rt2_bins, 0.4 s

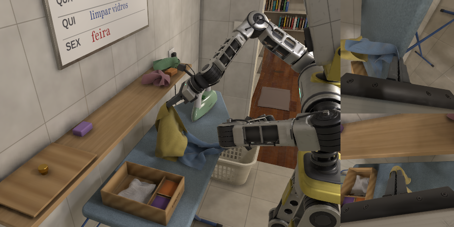R 575 11 1129, 75 12 -65, 15 -99 0, 2. L 346 -83 900, 76 12 -64, -64 -9 -77, 2. Base. Camera 236 941 1653, 30 -81 -50, -94 -33 -2

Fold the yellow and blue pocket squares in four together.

0 138 119 105 129 121 167 254 128 128 128 128 128 128 247 128 128 128
